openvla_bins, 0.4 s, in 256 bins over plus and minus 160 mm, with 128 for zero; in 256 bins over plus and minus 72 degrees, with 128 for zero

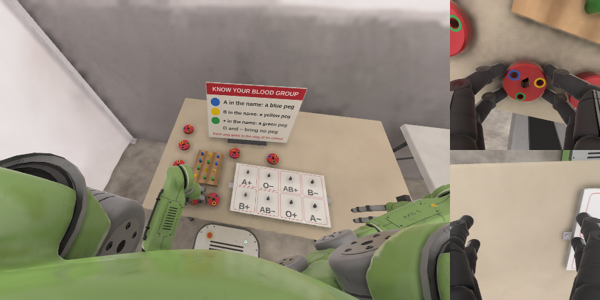R 558 252 606, 0 50 87, -99 -14 8, 126, tips 18 -74 147, 18 74 147, -18 74 147, -18 -74 147. L -142 214 736, 0 50 86, 99 -9 5, 46, tips 18 31 147, 18 -31 147, -18 -31 147, -18 31 147. Base. Camera 760, 0 -50 -87

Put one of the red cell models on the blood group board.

128 128 128 128 128 128 255 128 128 128 128 128 128 128 128 128 128 128 128 128 125 123 128 128 128 50 128 100 116 128 166 110 128 166 110 128 90 110 128 128 128
